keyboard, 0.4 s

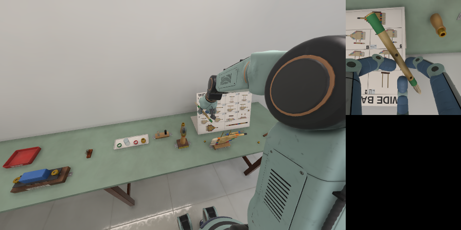R 183 472 521, -3 92 38, -92 -17 35, 20, tips 0 -21 133, 10 6 148, -19 9 133. Base. Camera 698, 0 70 72, 100 0 0

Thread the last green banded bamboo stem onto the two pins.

> d33 f6 s24 k9 q20 l8 x15
